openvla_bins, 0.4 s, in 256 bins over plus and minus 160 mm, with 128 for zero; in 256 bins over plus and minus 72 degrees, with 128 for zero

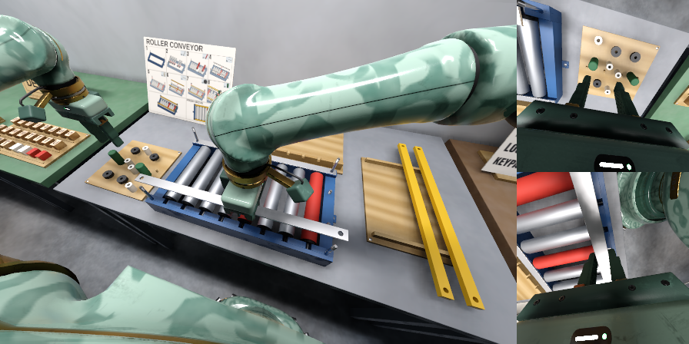R -13 75 360, 2 62 78, -30 75 -59, 21. L -404 -88 468, 0 62 78, -95 -24 19, 43. Base. Head 17 52. Camera 470, 0 -62 -78

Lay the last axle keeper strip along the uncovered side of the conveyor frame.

124 138 122 128 128 128 1 128 128 128 128 128 128 101 128 128 128 128 128
